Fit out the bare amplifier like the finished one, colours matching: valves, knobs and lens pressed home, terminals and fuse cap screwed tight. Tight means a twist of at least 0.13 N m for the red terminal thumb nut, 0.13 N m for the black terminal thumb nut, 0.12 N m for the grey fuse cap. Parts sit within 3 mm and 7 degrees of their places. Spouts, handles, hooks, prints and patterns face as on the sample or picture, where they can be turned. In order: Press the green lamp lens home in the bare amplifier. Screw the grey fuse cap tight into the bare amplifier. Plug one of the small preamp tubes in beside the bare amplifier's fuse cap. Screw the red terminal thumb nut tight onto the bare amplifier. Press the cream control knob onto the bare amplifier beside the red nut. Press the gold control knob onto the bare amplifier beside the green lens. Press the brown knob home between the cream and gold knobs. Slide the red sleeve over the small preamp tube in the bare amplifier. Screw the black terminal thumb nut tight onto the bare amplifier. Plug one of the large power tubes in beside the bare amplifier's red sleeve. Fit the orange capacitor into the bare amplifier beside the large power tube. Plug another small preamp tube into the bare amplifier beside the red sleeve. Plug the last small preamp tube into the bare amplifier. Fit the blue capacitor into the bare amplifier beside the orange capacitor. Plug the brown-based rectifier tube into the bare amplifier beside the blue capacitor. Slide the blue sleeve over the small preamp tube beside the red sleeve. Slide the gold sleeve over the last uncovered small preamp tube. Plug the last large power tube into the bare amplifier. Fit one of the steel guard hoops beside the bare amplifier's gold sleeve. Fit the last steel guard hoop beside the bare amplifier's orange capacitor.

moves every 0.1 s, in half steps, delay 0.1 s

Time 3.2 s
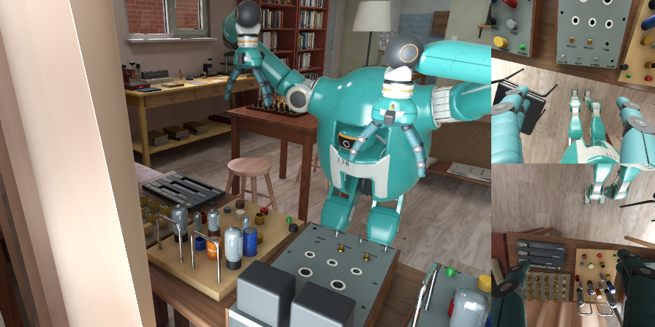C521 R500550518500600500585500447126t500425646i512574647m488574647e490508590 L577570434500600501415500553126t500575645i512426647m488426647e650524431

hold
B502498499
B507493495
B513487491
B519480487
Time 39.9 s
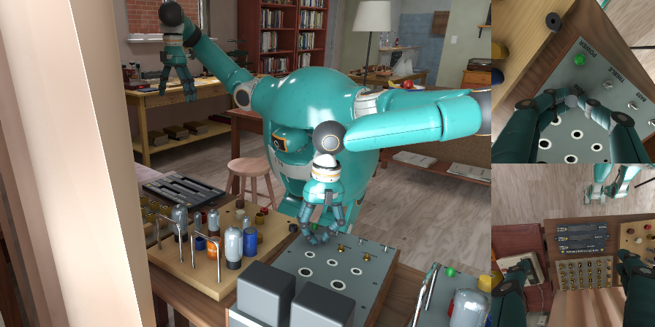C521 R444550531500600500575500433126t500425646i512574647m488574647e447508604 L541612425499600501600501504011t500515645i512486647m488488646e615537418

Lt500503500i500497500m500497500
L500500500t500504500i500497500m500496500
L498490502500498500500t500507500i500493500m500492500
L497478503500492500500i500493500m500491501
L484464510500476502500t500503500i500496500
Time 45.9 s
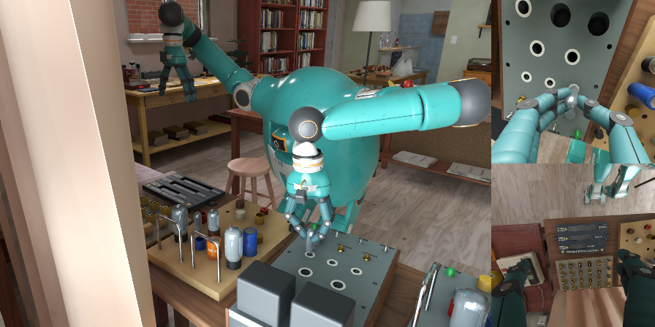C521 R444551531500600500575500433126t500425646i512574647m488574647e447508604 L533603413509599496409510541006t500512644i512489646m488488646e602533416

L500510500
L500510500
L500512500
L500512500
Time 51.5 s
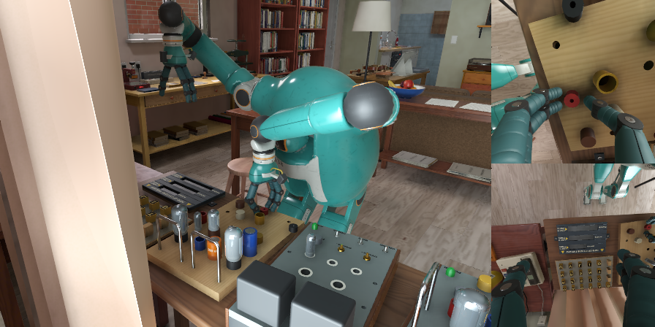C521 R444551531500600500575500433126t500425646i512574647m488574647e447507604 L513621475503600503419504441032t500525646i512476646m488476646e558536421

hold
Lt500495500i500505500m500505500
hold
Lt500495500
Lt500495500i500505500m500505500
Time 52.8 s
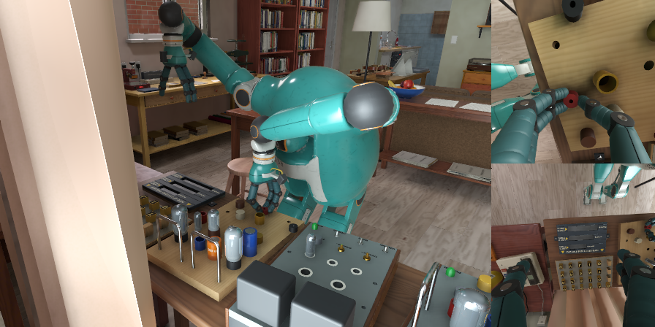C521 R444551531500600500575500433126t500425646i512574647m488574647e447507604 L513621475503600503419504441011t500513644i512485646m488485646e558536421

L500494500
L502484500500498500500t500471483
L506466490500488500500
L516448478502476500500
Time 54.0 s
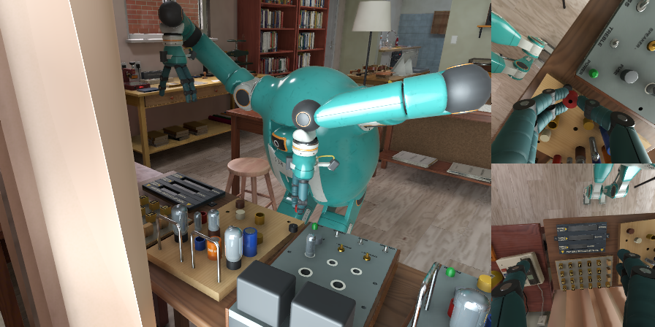C521 R444551531500600500575500433126t500425646i512574647m488574647e447508604 L537605444499600505506505400010t500513644i512485646m488485646e607527418

L564498417500426498500
L564498417500428498500
L564496419498428498500
L564496419498426500500
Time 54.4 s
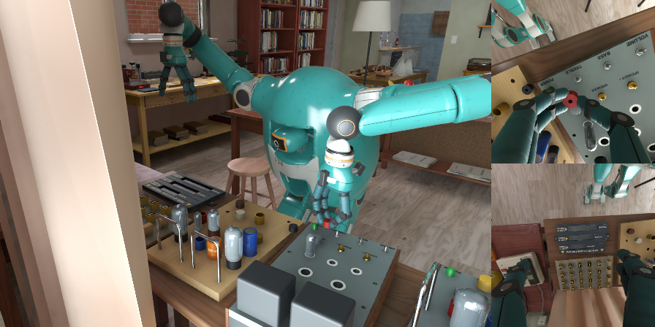C521 R444551531500600500575500433126t500425646i512574647m488574647e447508604 L549605428498600505552505415010t500513644i512485646m488485646e622529423

L563498423500430500500
L555500431500438500500
L540506448500454498500
L524512470500472498500
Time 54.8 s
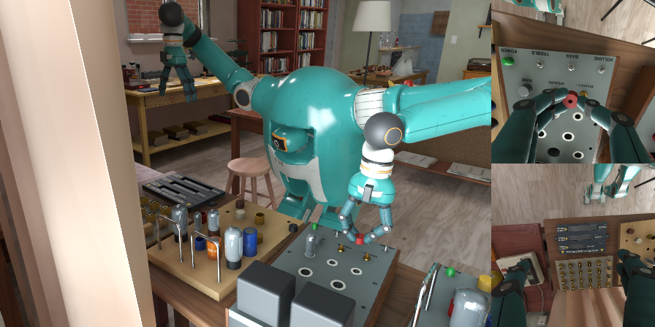C521 R444551531500600500575500433126t500425646i512574647m488574647e447508604 L562605412496600503587505451010t500513644i512485646m488485646e635531430

L511512485498486500500
L503506495498496500500i500526487
hold
hold
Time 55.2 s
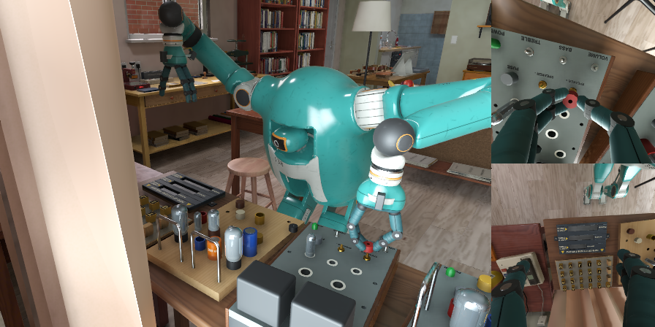C521 R444551531500600500575500433126t500425646i512574647m488574647e447507604 L564606409496600502591504459010t500513644i512485646m488485646e636532431

hold
L500500500502500502500
L502502500503500505500
L504506499503500505500
L504508499503500503500
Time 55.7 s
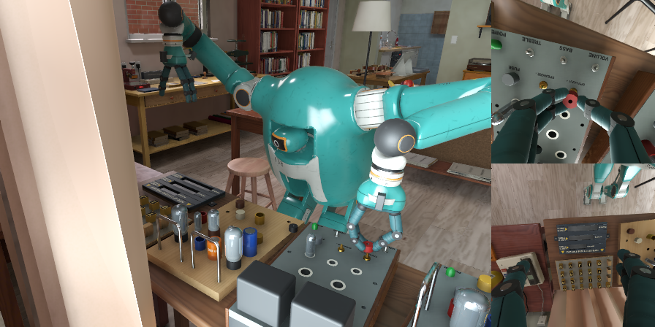C521 R444551531500600500575500433126t500425646i512574647m488574647e447507604 L564607409494600503591507459010t500513644i512485646m488485646e637532431

L500510500
L500512500
L500512500
L500512500t500472484m500526487
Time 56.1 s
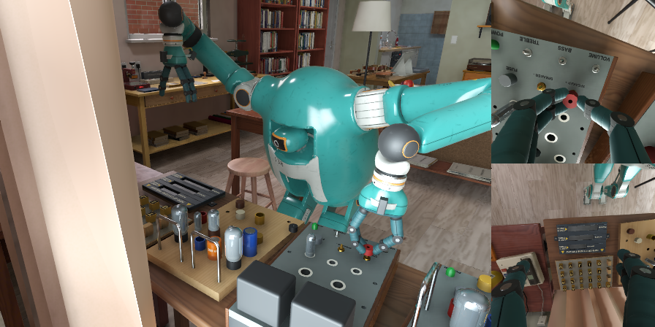C521 R444551531500600500575500433126t500425646i512574647m488574647e447507604 L565609409493600504591508459010t500513644i512485646m488485646e637532431

L500512500
L500510500
L500500500
hold
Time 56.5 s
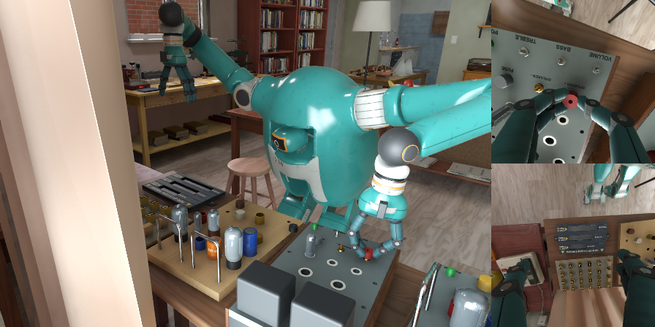C521 R444551531500600500575500433126t500425646i512574647m488574647e447507604 L565610409492600504591509459010t500513644i512486646m488486646e637532431

hold
hold
hold
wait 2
L500502500500506500500
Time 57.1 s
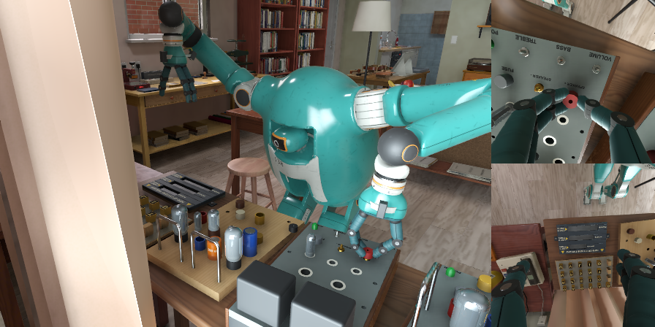C521 R444551531500600500575500433126t500425646i512574647m488574647e447507604 L565610409493600504591508459010t500513644i512486646m488486646e637532431

L500502500500530500500
L500502498500560500500
L498502498500584498500
L498502498500596498500
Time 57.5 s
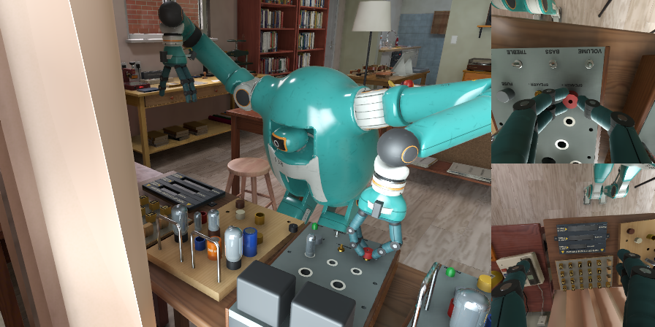C521 R444551531500600500575500433126t500425646i512574647m488574647e447507604 L564610408494600506574509433010t500513644i512486646m488486646e636532430

L498502498500602500500
L498502498500604500500
L498502500500604498500
L498502500500604498500
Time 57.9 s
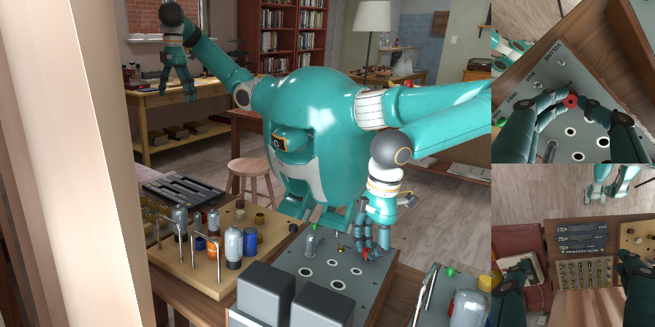C521 R444551531500600500575500433126t500425646i512574647m488574647e447507604 L564610408501600508497508400010t500513644i512486646m488486646e632533427

L496502501500604498500e484496491
L498502500500604500500
L498502502500604500500
L498504502500604498500
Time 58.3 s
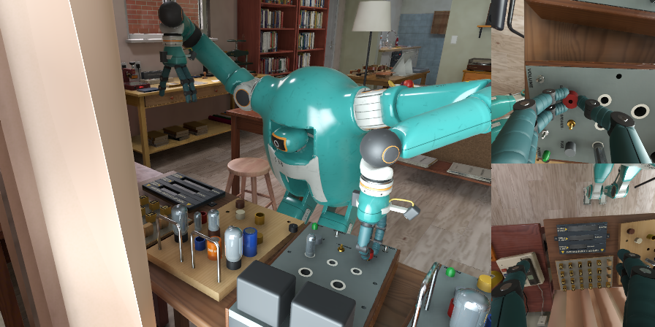C521 R444551531500600500575500433126t500425646i512574647m488574647e447508604 L563610408506600506434508425010t500513644i512486646m488486646e629533426

L498502502498604498500
L500502502500604500500
L500502502500602500500
L500502502500604500500
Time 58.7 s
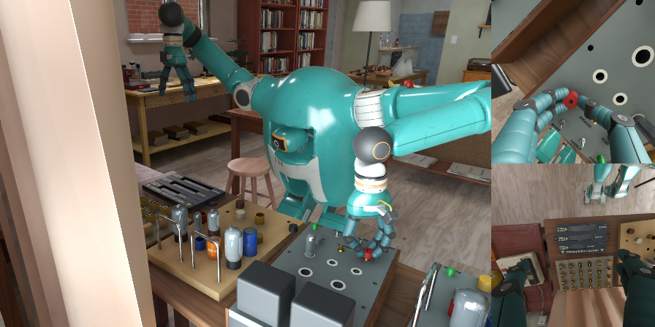C521 R444551531500600500575500433126t500425646i512574647m488574647e447508604 L563611409508600499400508503010t500513644i512486646m488486646e629533425

L502502502500604500500e508494507
L502502502498604500500
L502504502498604500500
L502502502500604498500
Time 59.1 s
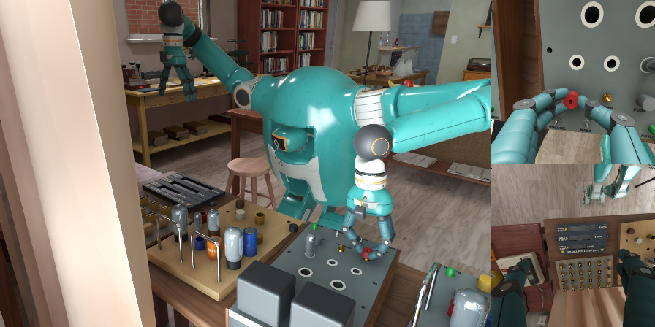C521 R444551531500600500575500433126t500425646i512574647m488574647e447507604 L563611410505600494425508565010t500513644i512486646m488486646e631532427

L502502500500604498500
L504504499500604500500
L504502499500602500500
L503502497500604500500
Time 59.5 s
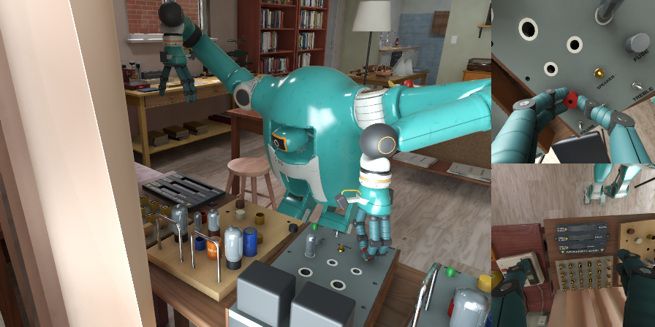C521 R444551531500600500575500433126t500425646i512574647m488574647e447507604 L564611410499600492502508600010t500513644i512486646m488486646e635532429

L503504497500604500500t500472485i500527486
L502504498500602500500
L502502498500592500500
L502504498500574500500
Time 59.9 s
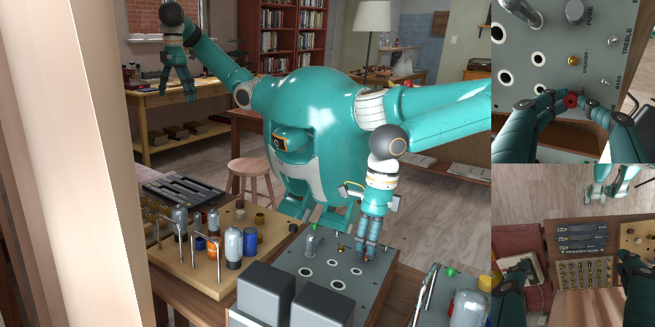C521 R444551531500600500575500433126t500425646i512574647m488574647e447507604 L564611410494600494563508577010t500513644i512486646m488486646e637532431

L500504498500542500500
L500502500500516500500
hold
hold
